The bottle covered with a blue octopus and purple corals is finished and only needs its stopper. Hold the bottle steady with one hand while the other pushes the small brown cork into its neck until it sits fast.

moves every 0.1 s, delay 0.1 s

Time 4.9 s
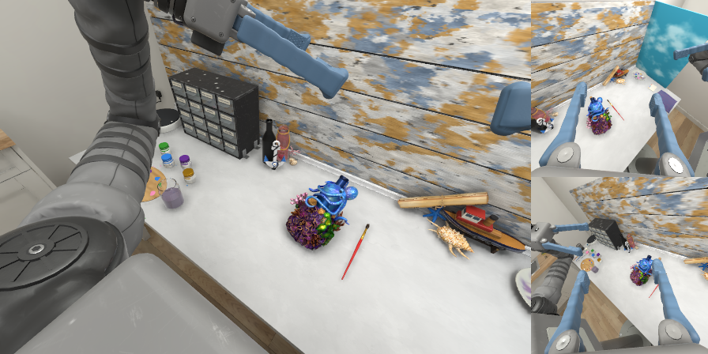C544 R559524293467547582594525523124e639552238 L518525332586547518518504402124e428563355

hold
R504502505 L502505503499500500500
R509506513500499499500 L504514508498500500500
R517516523500499498500 L508526516496500501500
R523527531499498497460 L511538523494500501500
R526539535499498496460 L513548527493500501500e492549487
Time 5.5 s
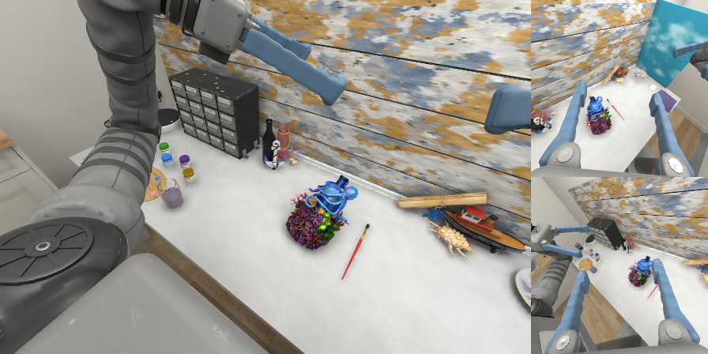C544 R562528299467548581594523524108e640557236 L520532336586548516518500402124e426570353

R527548537499498495460 L514557528492500502500e491554483
R525555536500498495466 L514562526492500502500e491555479
R524559535500497495500 L514565524492499502500e490553476
R523560535500497495500 L513566522492499502500e490551474
R522560535499497495500 L513567521491499502500e491548473
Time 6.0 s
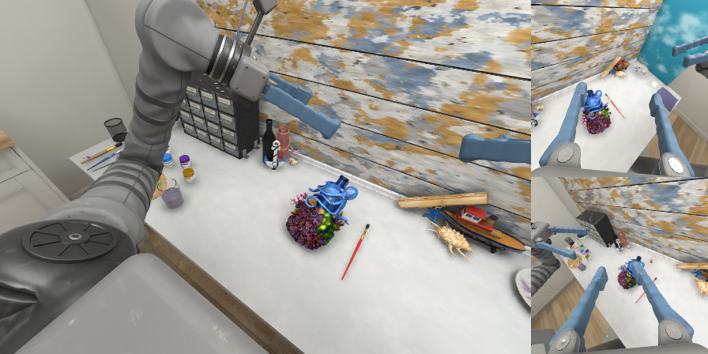C544 R572548313467550580594517528050e640577229 L525555346586551510518490402124e423592345

R522560536499498495500 L513567521491499502500e493544472
R522559537499498495500 L513567522491499502500e494540472
R521559539499498495500 L514567523491499502500e497536474
R520557541500498495500 L514566524491500502500e499532476
R520557542500498496500 L514566525491500502500e502528478
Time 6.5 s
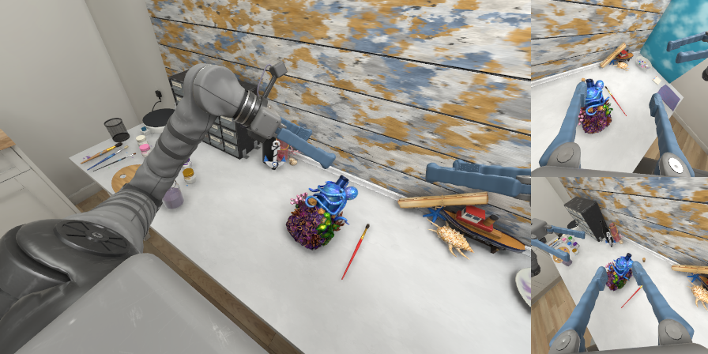C544 R580572329467554578594511532050e636591225 L530582355584553504518477404124e421608334

R519557542500498496500 L514565525492499502500e504525480
R517557543499498496500 L514565526492499502500e507522483
R516557543499499496500 L514565526492499503500e510520485
R514557544500499496500 L514565526491499502500
R513557544500499496500 L514565525491499502500
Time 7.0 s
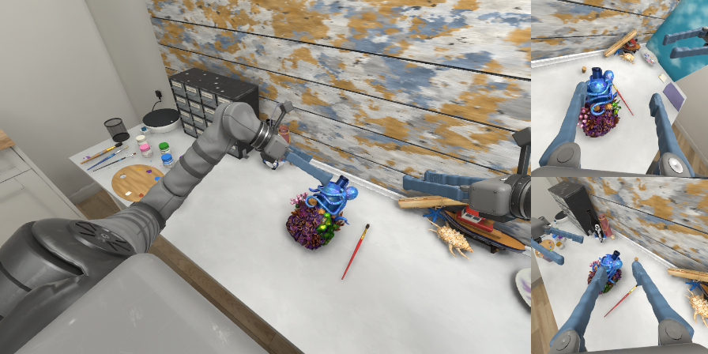C544 R587594346468556576594507535050e630600228 L536607366583555497519466408124e425617327

R511556544500499496500 L514561524492499502500
R509556545500499497500 L513556522493499502500
R507556546500499497500e476518527 L511548519494499502500
R505556546500499497500 L508539516495500501500
R502555547500499497500 L506528511496500501500
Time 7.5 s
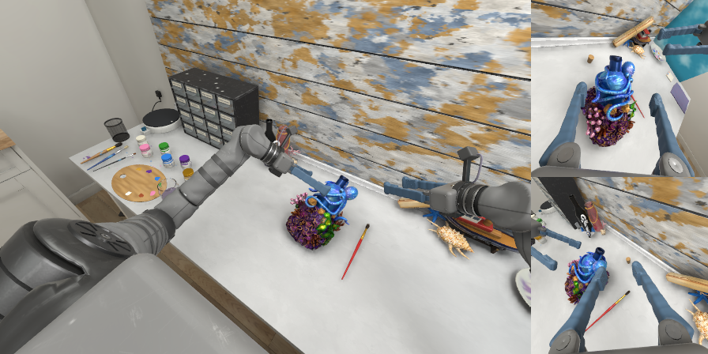C544 R590617364468558575593503537050e622607237 L540629374582556491520457412124e430621326

R499555547
R497554547500500498500
R494554547500500498500 L500502501
R492551545
R490546542
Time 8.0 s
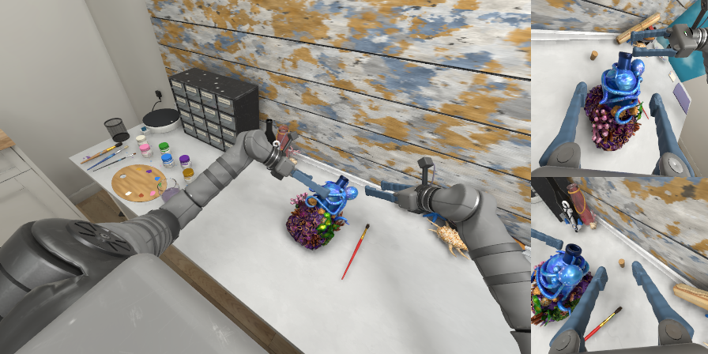C544 R588639382468559574592501539050e609610251 L541633376582557490520456413124e432621326

R490539536
R490531530
R493521522
R495511513
R498504506
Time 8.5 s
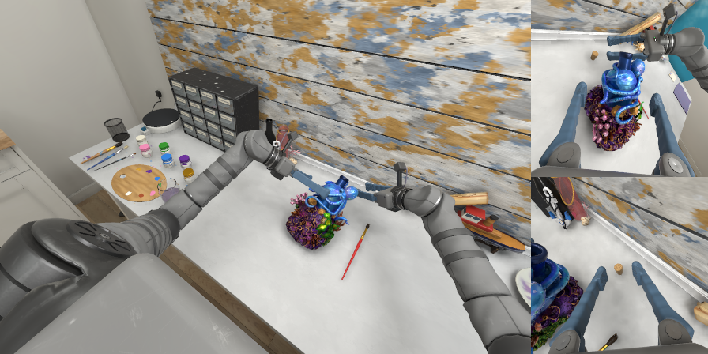C544 R585651393469559575592500538050e599609261 L541633376582557490520456413124e432621326

hold
hold
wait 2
R499501501 L501501499
R496506505 L507505496e507506495
R492512509 L515510493500499500500
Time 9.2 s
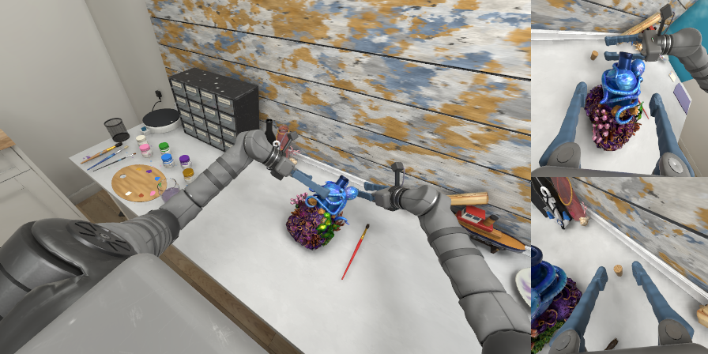C544 R584652394469559575593500538050e598608262 L541633376582557490520456413124e432621326

R490517514 L525517491
R490519517 L532522492
R491517517 L534523493
R494513514 L532521495
R496508509 L525518496
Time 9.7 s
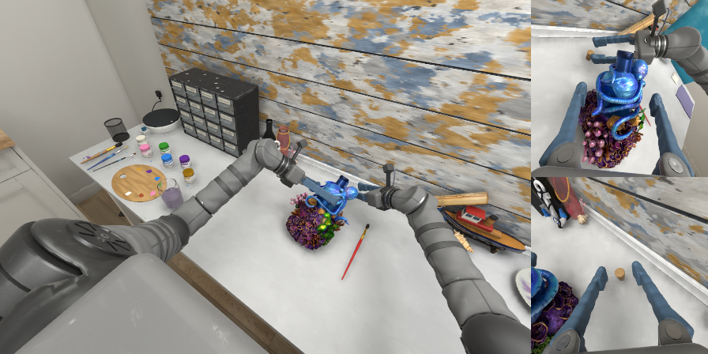C544 R581658399469558575592501538050e590605270 L552640373582557490521455413124e441625324

L519513497
L512508498
hold
hold
R500500500500500500460 L500500500500500500460
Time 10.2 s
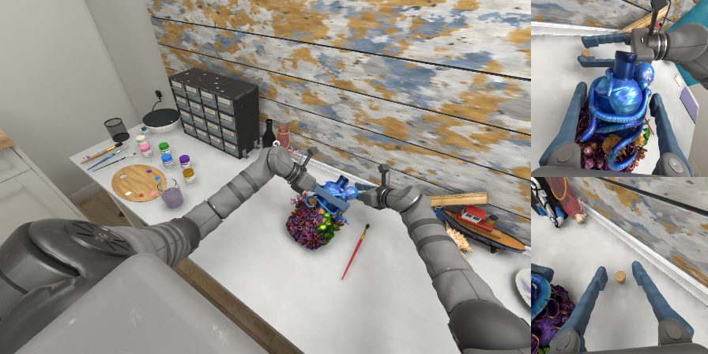C544 R580659401469559575593500538050e588604271 L558644373582556491521456413124e445626323

R500500500500500500460 L500500500500500500460
R500500500500500500460 L500500500500500500460
hold
L500500500500500500460
R500500500500500500466 L500500500500500500460
L500500500501500500490
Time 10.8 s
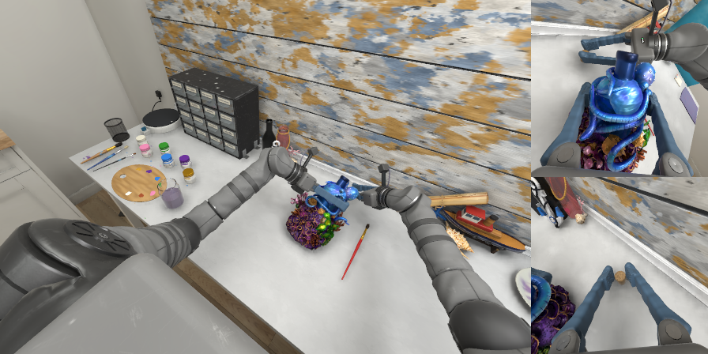C544 R580659401469559575593500538021e588604271 L558644372582556491521455413107e445626323

L500500500501500500490
L500500500501500500490
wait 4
R501489500498501501500
R502477501496502503500
R503459500492504506500
R503447499489506509500e518478505
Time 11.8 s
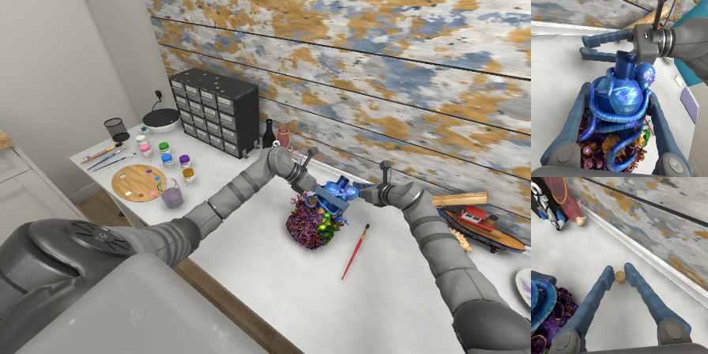C544 R580654401469560573593504536021e591602271 L558644372582557491521455413107e445626323

R503439497486508512500
R503437494483509514500
R503441491482509515500
R502446489481509515500
R501453487481509515500
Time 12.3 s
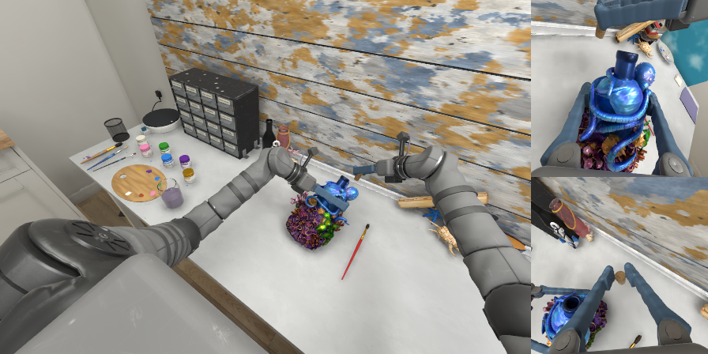C544 R582630399466570563594527521021e598590274 L558644372582556491521455413107e445626323

R499458486481510515500
R495466485481510515500
R489474485482510515500
R480486487483509514500
R473497489485508512500
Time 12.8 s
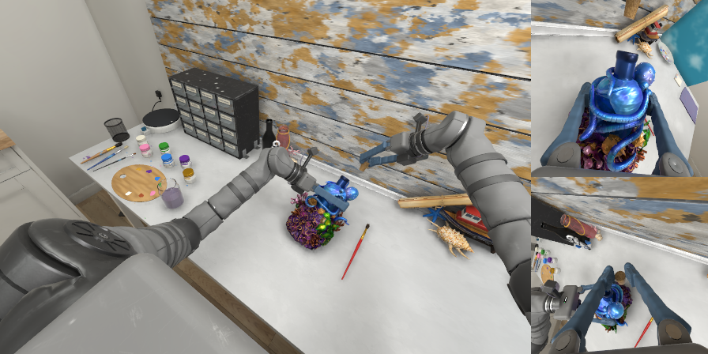C544 R579618393459577550588548499021e599578278 L558644372582556491521455413107e445626323

R470506492488506510500
R471511494491504507500
R479510497
R489506498497501502500
hold
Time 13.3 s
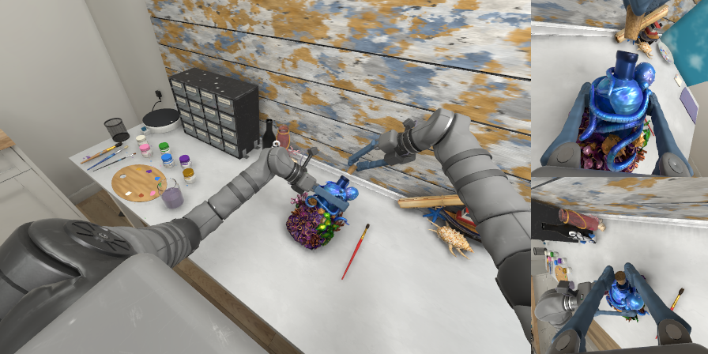C544 R570620391455578543583555488021e596579280 L558644372582556491521455413107e445626323

R499500500
hold
hold
R499503498500501500500
R497507495500502500500
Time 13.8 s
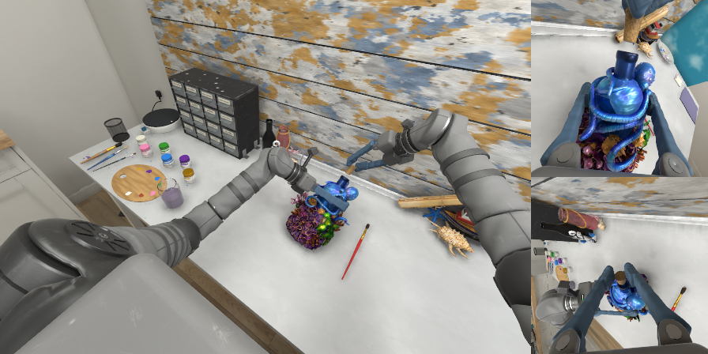C544 R569620391454578542583555487021e595579280 L558644372582556491521455413107e445626323

R495511492e504520491
R493512492e503520491
R493511492
R493509494
R494506496
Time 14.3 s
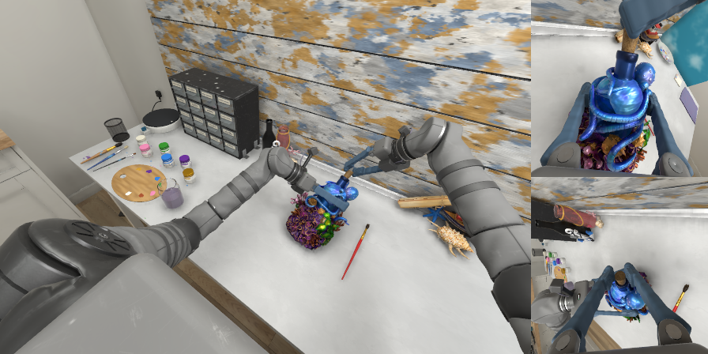C544 R567624388455578543582555486021e597585277 L558644372582556491521455413107e445626323

R496505497500500500510
R497503498
hold
hold
R501499500
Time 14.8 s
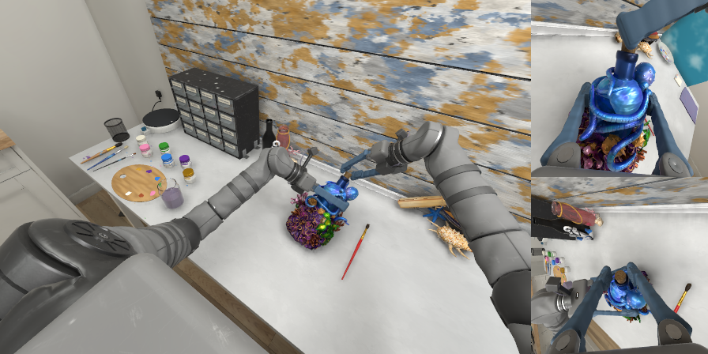C544 R566626387455578543582555486031e597587276 L558644372582556491521455413107e445626323

R503496502
R506492504
R506492505
hold
R502497502
hold
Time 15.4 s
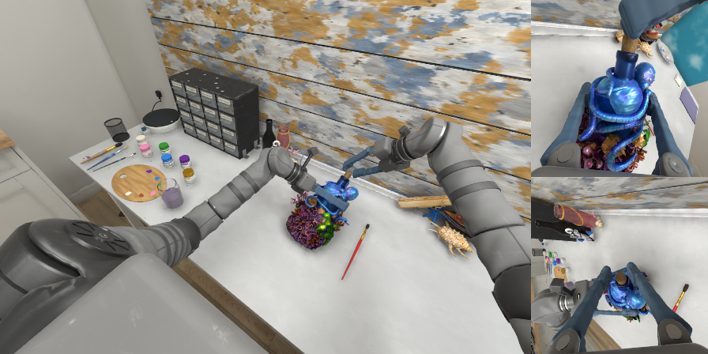C544 R568624388455578543582555486031e597584277 L558644372582556491521455413107e445626323

hold
R500500500500500500469
hold
hold
hold
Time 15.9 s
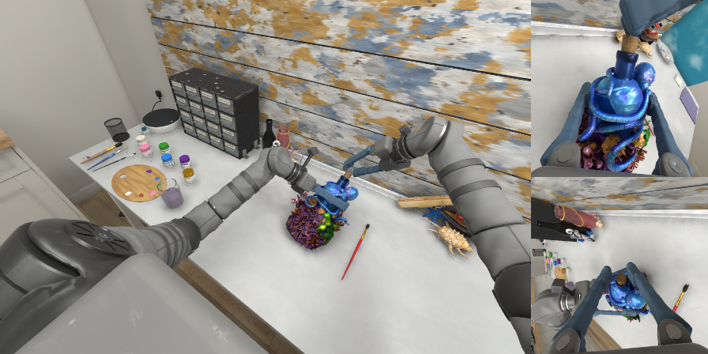C544 R568623388455578543582555486010e597584278 L558644372582556491521455413107e445626323

hold
hold
hold
R499502499
R497504497 L500500501
R495506496 L501500501
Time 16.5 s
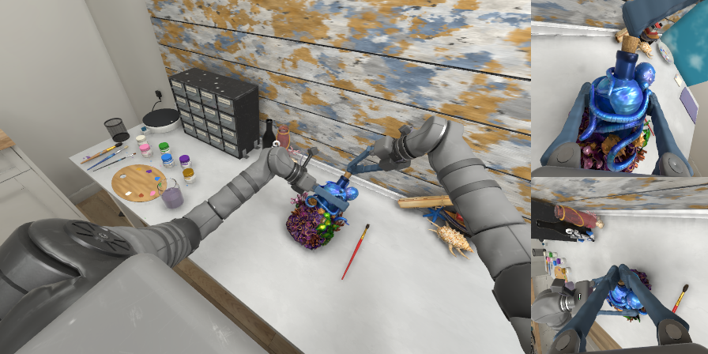C544 R568623388455578543582555486000e597584277 L558644372582556491521455413107e445626323

R494507495 L501500502
R492510494 L502500502
R491512493499500501500 L503500503
hold
R491512494
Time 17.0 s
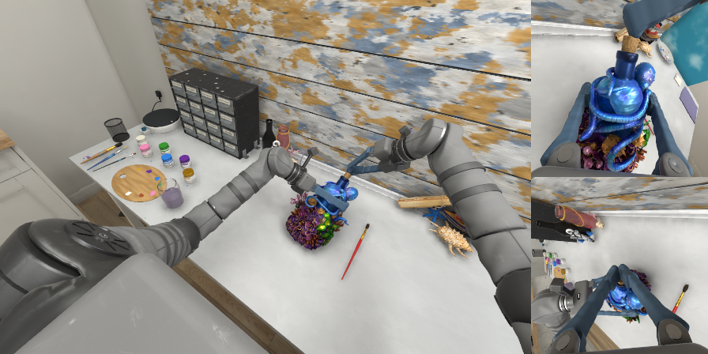C544 R567623388456578545583554486000e598586276 L558644372582556490520455413107e445626323

hold
hold
R496506499 L502500503
R500501502497499501525 L501500503
R501499503 L501500502
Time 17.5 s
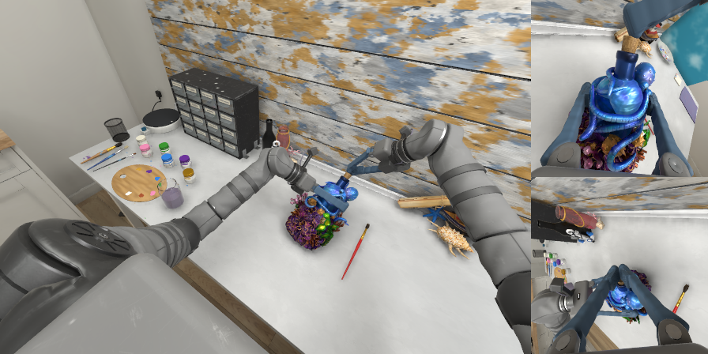C544 R567623388456578545582555486000e598585277 L558644372582556490520455413107e445626323

hold
hold
hold
hold
R500500500
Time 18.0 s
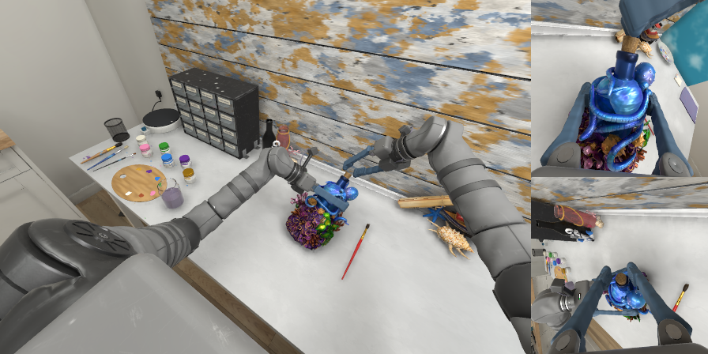C544 R568623388455579543582555485031e597584278 L558644372582556490521455413107e445626323

R497503498
R495507496
R494508495
hold
hold
hold
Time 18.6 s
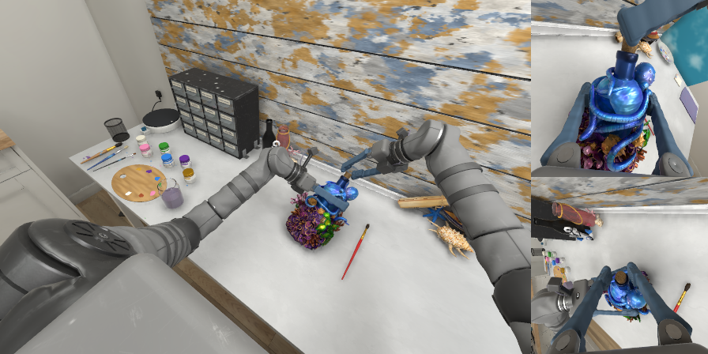C544 R566625387455579543582555485031e597586276 L558644372582556490521455413107e445626323

hold
R500500500500500500469
hold
hold
hold
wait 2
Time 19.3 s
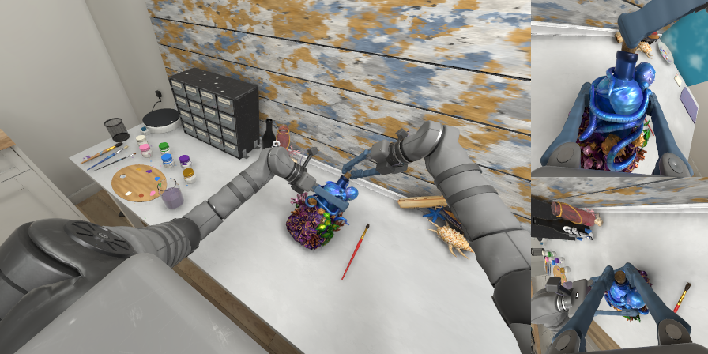C544 R566625387455579543582555485020e597586276 L558644372582556491521455413107e445626323

hold
R501498501
R502497501
hold
R502497501
hold
hold
R500500500
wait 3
R500500500500500500520 L499500500501500500517
hold
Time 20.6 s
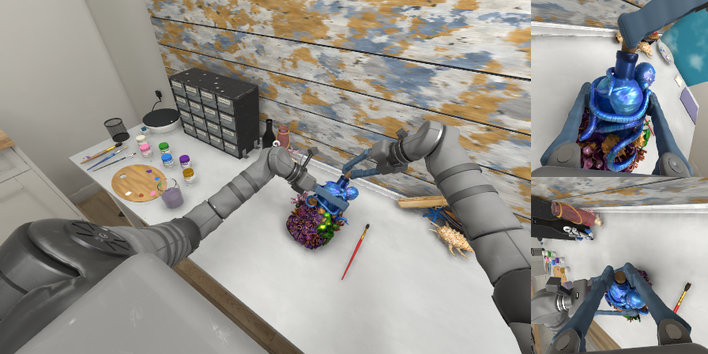C544 R566625387455579543582555485020e597586276 L558644373582556491521455413107e445626323

hold
hold
L500500500
L500500500500500500500
R500500499
R504493497 L493495501
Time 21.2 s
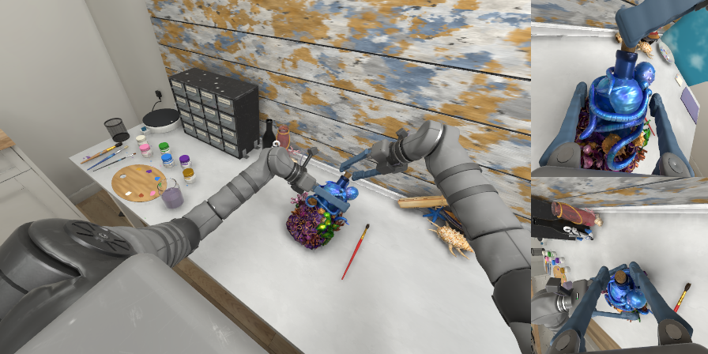C544 R566625387455579543582555485040e597586276 L558644373582556491521456413124e445626323

R509483494500500500540 L484489502
R515471489 L472480504
R519462485 L463474505
R521458482 L457470506
R521458481 L455469506
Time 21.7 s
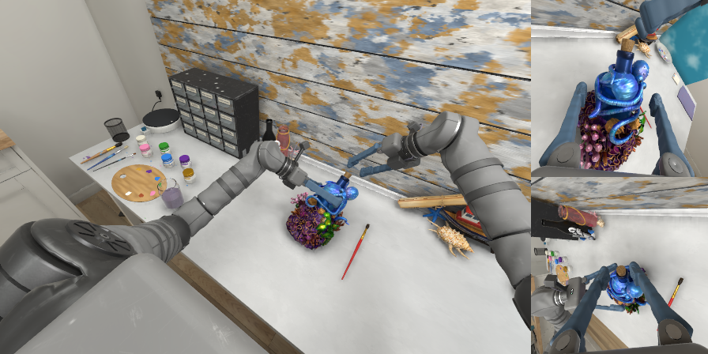C544 R572615383456579543582555485056e604583274 L547637374582557492521456413124e436624324

R519463483 L459472505e470488504
R516468485 L466476505
R511478490500500501500 L477484503
hold
R502495498
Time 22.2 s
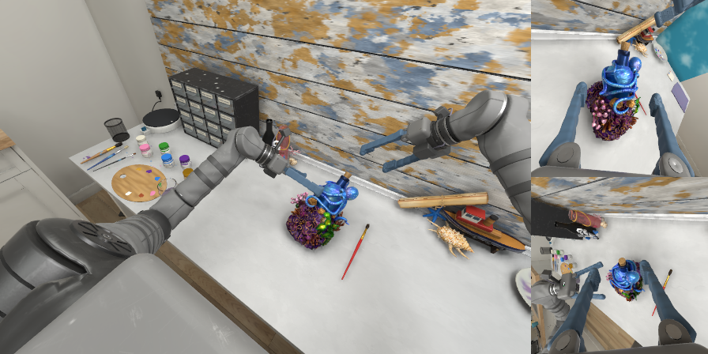C544 R578603378455578543582555485080e611578270 L535628375582556491521456413124e426620325

hold
hold
hold
hold
hold
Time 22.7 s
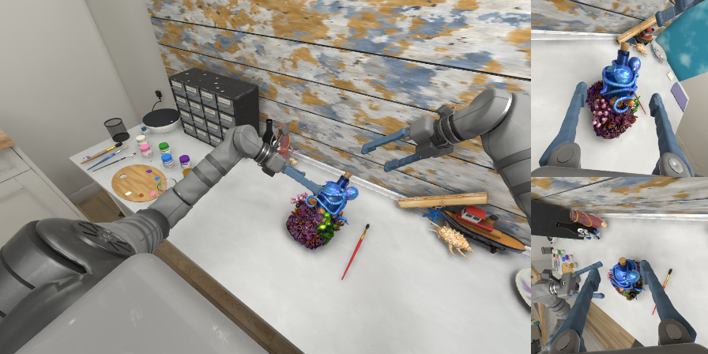C544 R578603378455578543582555485080e611578270 L534628375582556491521456413124e426620325

hold
hold
hold
hold
hold
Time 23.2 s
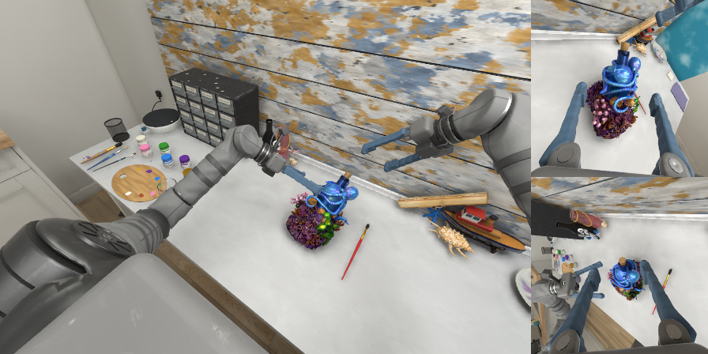C544 R578603378455578543582555485080e611578270 L535628375582556491521456413124e426620325

done
